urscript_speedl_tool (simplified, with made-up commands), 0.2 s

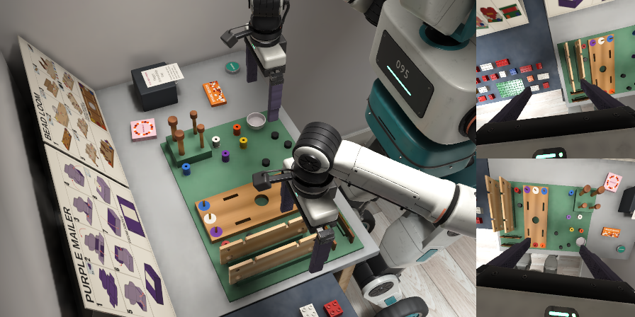R 56 831 865, 0 100 0, -33 0 95, 128. L 119 842 496, 0 100 0, -33 0 95, 128. Base. Camera 1114, 0 78 63, 100 0 0

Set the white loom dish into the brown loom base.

right: speedl(in_tool([-0.021, 0.056, 0.079, 0.00, 0.00, 0.22]), a=5)
right: rq_move(80)
left: speedl(in_tool([0.000, 0.000, 0.000, 0.00, 0.00, 0.00]), a=5)
left: rq_move(0)
set_base([0.000, 0.000, 0.00])
